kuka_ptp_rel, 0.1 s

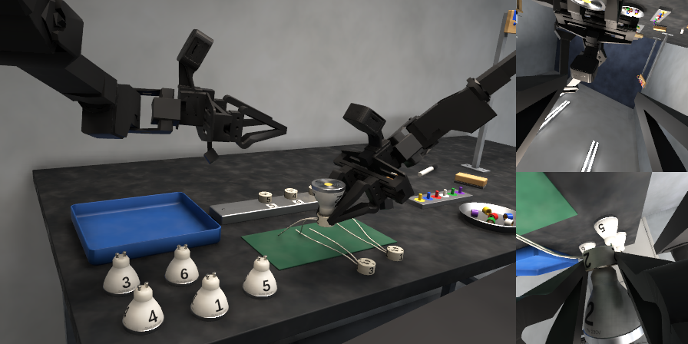R joints 38 13 124 -86 -34 58, 348 -102 102, 13 81 -58, -99 17 2, 27. L joints 36 41 70 -88 -72 69, 413 -33 231, -32 -94 -7, 95 -33 1, 66. Camera -93 355 347, 77 -56 -29, -57 -82 6

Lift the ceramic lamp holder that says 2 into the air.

R: PTP_REL {A1 -1.35, A2 -0.02, A3 -3.62, A4 -8.66, A5 -3.84, A6 6.17}
R: GRIP(22.3)
L: PTP_REL {A1 0.27, A2 0.20, A3 -0.21, A4 0.14, A5 0.35, A6 0.06}
